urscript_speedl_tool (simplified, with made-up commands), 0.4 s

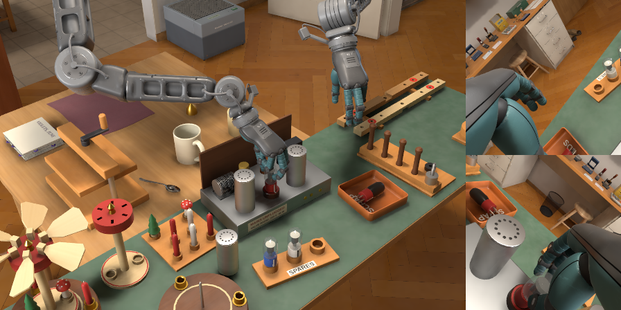R 58 885 1097, 1 100 -1, 77 -2 -64, 24, tips 16 26 124, 24 65 125, 6 65 125, -10 43 56. L 232 744 1143, 0 100 -1, -27 1 96, 84, tips 15 3 124, 24 -96 126, 6 -96 125, -10 -40 66. Base. Camera 1770, -2 61 80, 100 4 0

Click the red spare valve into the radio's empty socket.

right: speedl(in_tool([0.002, 0.011, -0.030, 0.00, 0.00, 0.00]), a=5)
right: rq_move(229)
right: set_thumb([-0.003, -0.009, 0.005])
right: set_index([0.001, 0.003, 0.000])
right: set_middle([-0.002, 0.006, 0.003])
right: set_ring([0.000, 0.000, 0.000])
left: speedl(in_tool([0.000, 0.000, 0.000, 0.00, 0.00, 0.00]), a=5)
left: rq_move(32)
left: set_thumb([0.000, 0.000, 0.000])
left: set_index([0.000, 0.000, 0.000])
left: set_middle([0.000, 0.000, 0.000])
left: set_ring([0.000, 0.000, 0.000])
set_base([0.000, 0.000, 0.000])
